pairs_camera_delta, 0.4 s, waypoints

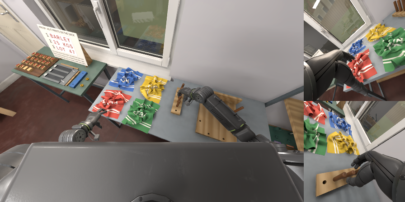R 204 -21 698, 0 47 89, -44 -79 42, 33, tips 12 16 104, 20 62 106, 5 62 105, -8 34 55, -18 32 50. L -297 111 615, 3 28 96, -13 95 -27, 81, tips 13 11 103, 20 -89 104, 5 -90 105, -8 -33 56, -18 -33 50. Base. Head 0 62. Camera 762, 0 -47 -88

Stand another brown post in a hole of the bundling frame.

R: position x=-1 y=+27 z=+50 rotation rx=-0.5 ry=+0.0 rz=+0.0 grip=+1 thumb thumb_x=+0 thumb_y=+0 thumb_z=+0 ring ring_x=+0 ring_y=+0 ring_z=+0 little little_x=+1 little_y=+0 little_z=-1 | L: position x=+0 y=+0 z=+0 thumb thumb_x=+0 thumb_y=+0 thumb_z=+0 index index_x=+0 index_y=+0 index_z=+0 middle middle_x=+0 middle_y=+0 middle_z=+0 ring ring_x=+0 ring_y=+0 ring_z=+0 little little_x=+0 little_y=+0 little_z=+0 | base forward=+0 left=+0 turn_left=+0.0
